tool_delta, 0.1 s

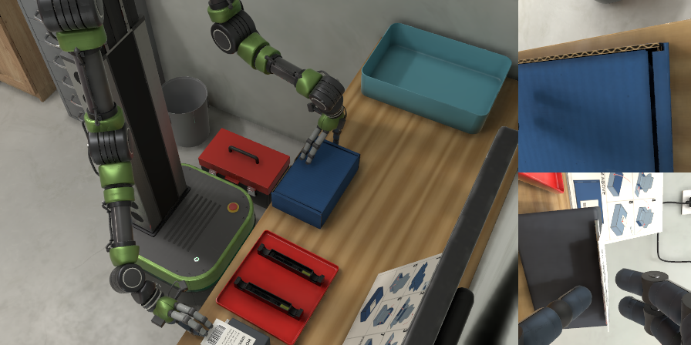R -208 1447 586, 87 0 -50, 0 -100 0, 18, tips 0 -19 146, 12 17 147, -12 17 146. L 114 1442 1144, -24 94 -24, 66 34 67, 126, tips 0 75 146, 12 -73 147, -12 -72 147. Base. Camera 1522, -4 80 59, 100 5 0

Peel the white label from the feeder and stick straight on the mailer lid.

R500500502500500500501t500501500i500500500m500500500 L500499499t500500500i500500500m500499500 B500500500
